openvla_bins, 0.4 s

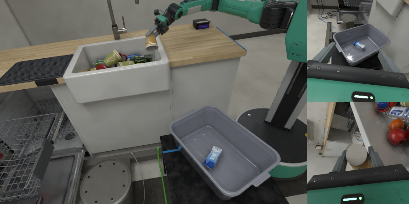R -24 -368 994, -71 71 -2, 14 16 98, 52. L 703 28 648, -87 29 40, 15 -61 77, 110. Camera 1426, -10 -76 -65

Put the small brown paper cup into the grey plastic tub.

173 181 89 133 86 115 119 128 128 128 128 128 128 255
